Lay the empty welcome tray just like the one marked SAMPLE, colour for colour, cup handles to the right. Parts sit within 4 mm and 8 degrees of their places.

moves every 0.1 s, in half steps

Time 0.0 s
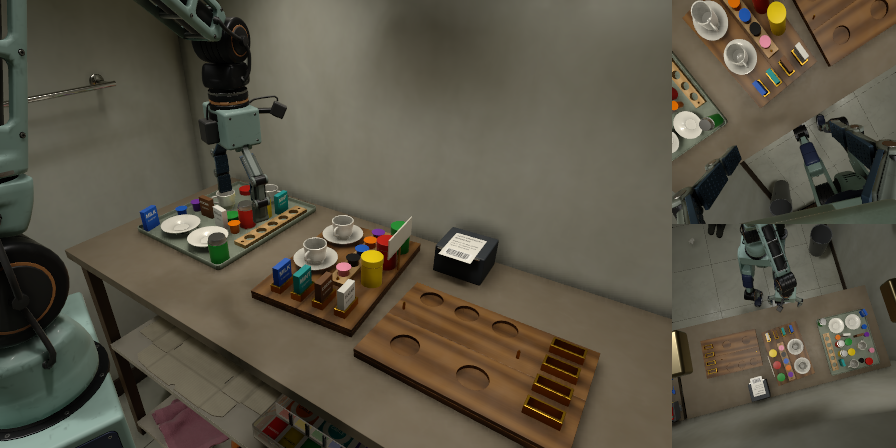C529 R454589435501600500557500418138e421477365

hold
B501502505
B504506518
B507512536
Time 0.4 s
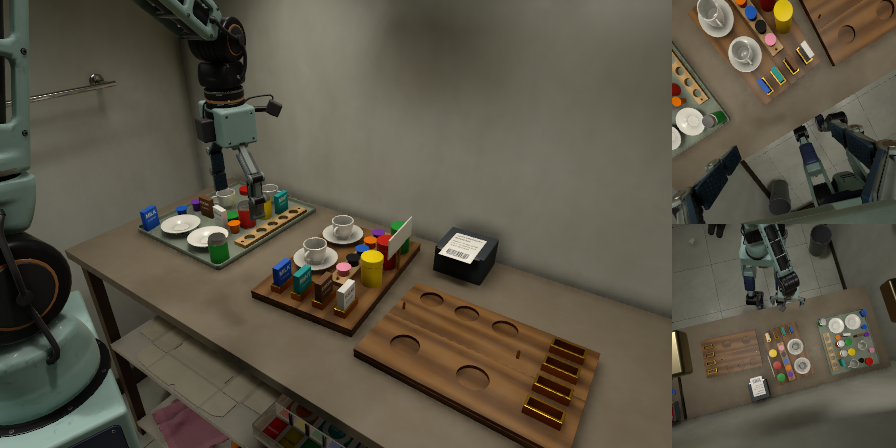C529 R450589439500600500560500420138e421477366

B509517551
B510520560
B511521564
B511521563
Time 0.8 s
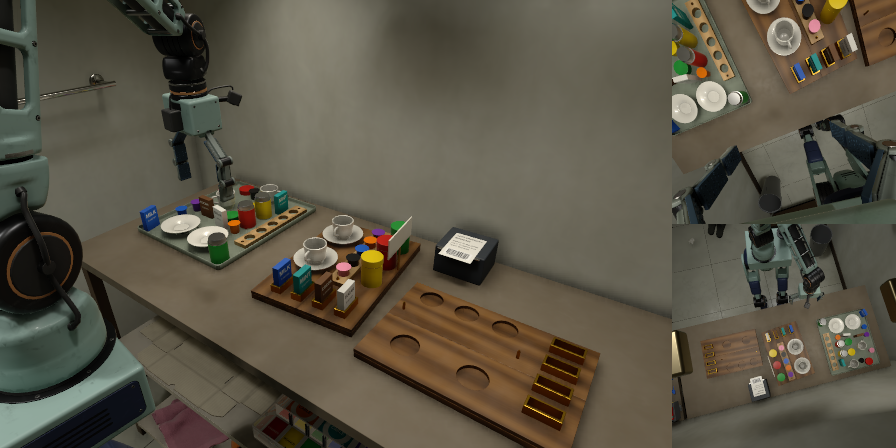C529 R432589454500600500572500431138e414477378

B510518555
B508514542
B505508526
B502503509
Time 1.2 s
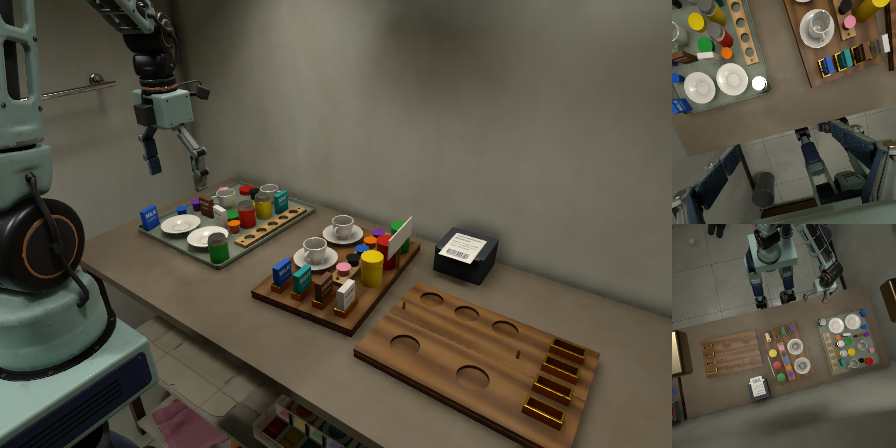C529 R415589464501600500581499441138e408477387

hold
hold
hold
hold
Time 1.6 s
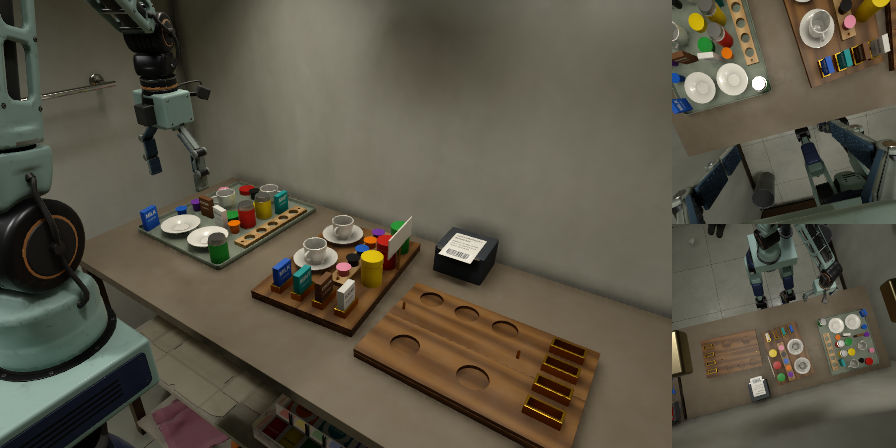C529 R416589464500600500581500441138e408477387

R504494508501496498460
R510490519503488497460
R518490538505476497460
R530490558508464496460
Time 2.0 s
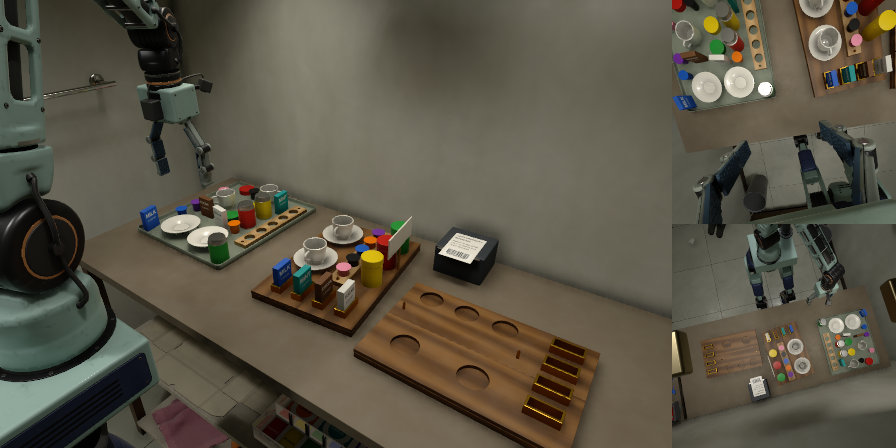C529 R419587470502600503588500452107e409477388

R539492576512454495465
R543494590515446494500
R545496594517442496500
R546498592517442498500
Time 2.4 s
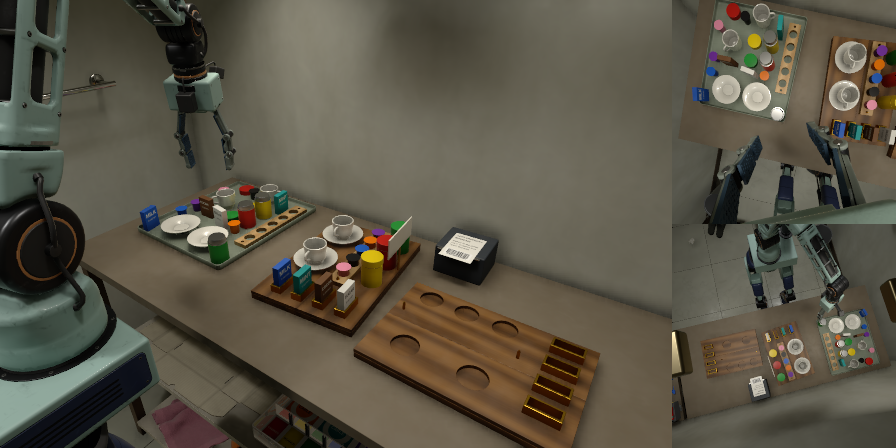C529 R427586486503599513599499485079e414481397

R546498592518442500500
R543498592517444501500
R543502592517444504500
R544510591517442504500
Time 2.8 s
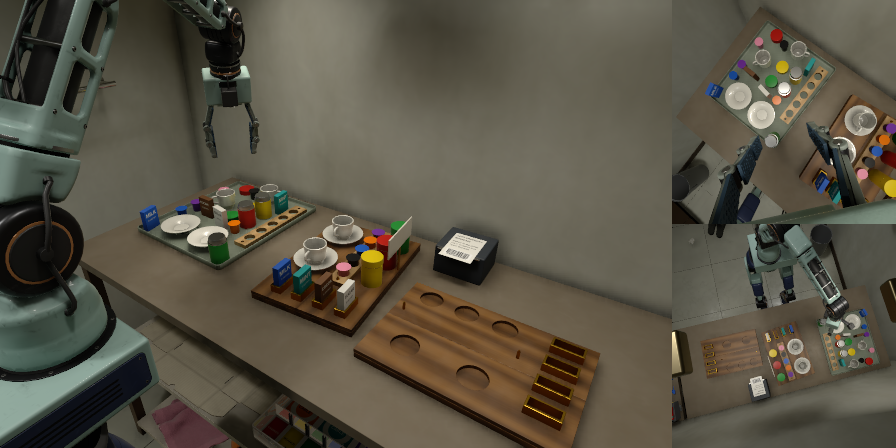C529 R438586509492597524594500533079e425489408

R543524590518444507500
R538540583515450507500
R536558573512456507500
R530572564512462507500
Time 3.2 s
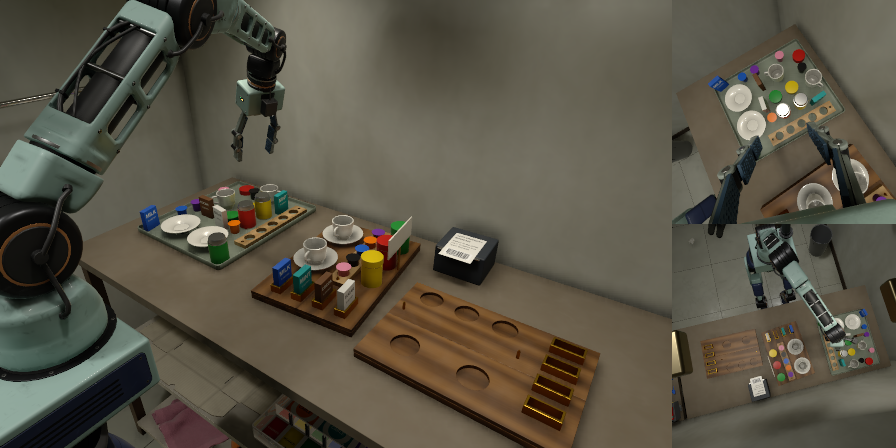C529 R447597526477593527576500565079e441507422

R525582552511468506500
R518588541506476505500
R513594531505482504500
R510598526505486504500
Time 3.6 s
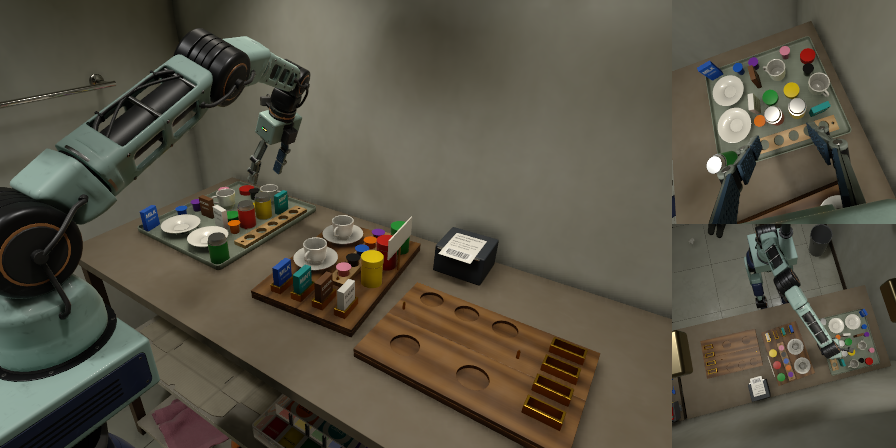C529 R450614533469592526564500577079e448529433

R509598518504490501500
R505600512503494500500
R502588510
R502574504502498501500
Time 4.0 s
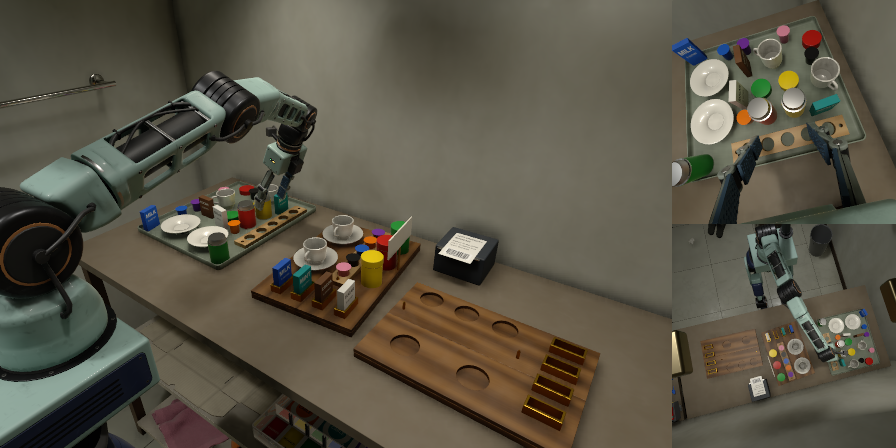C529 R451637536466591525560500580079e449545438

R502554501
R502536501
R500516503
hold
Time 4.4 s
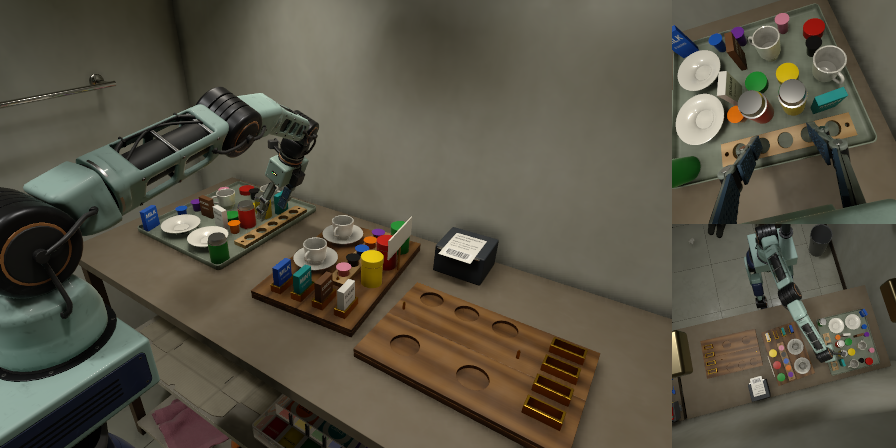C529 R452643536466590525559500581079e450552439

hold
hold
hold
R502506494
R500516490498502499500
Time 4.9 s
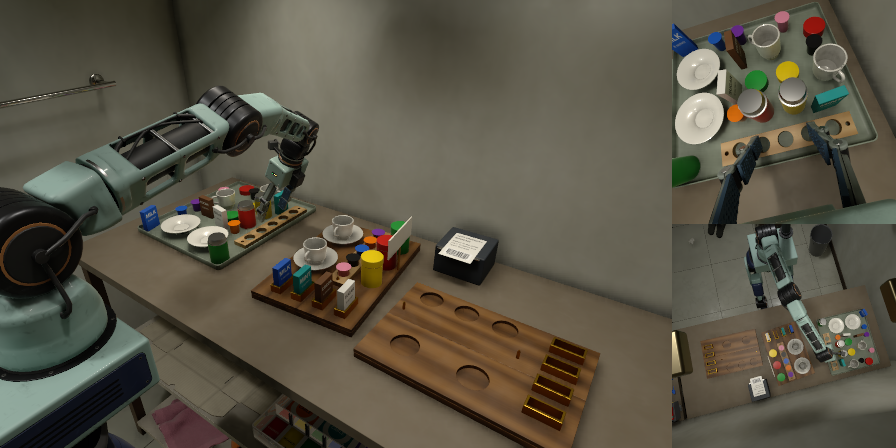C529 R452644535466591525559500580079e450552439

R501530493
R498538499
R500534500
R500524500
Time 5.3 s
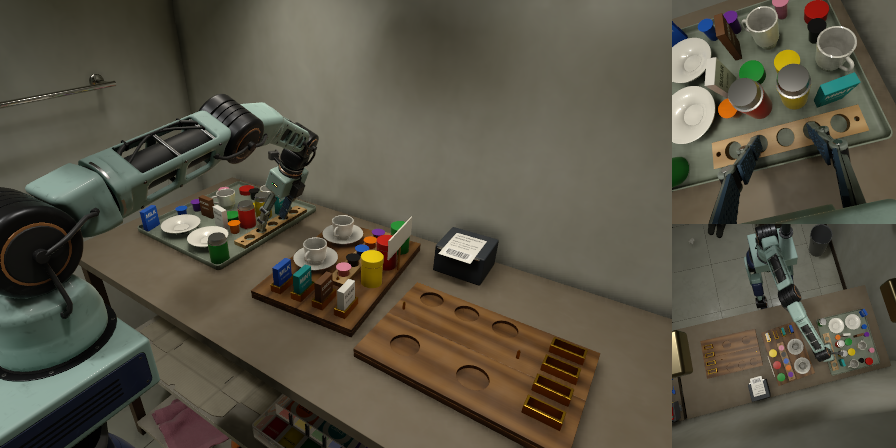C529 R452651535467591525560500580079e450555439

R502510501
hold
R500500500
R500500500500500500478
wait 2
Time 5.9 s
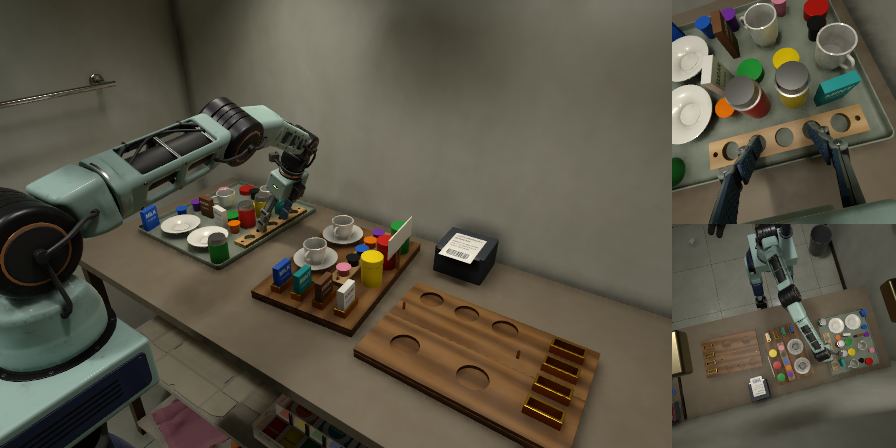C529 R452652535467591525560500580079e450556439

hold
hold
hold
hold
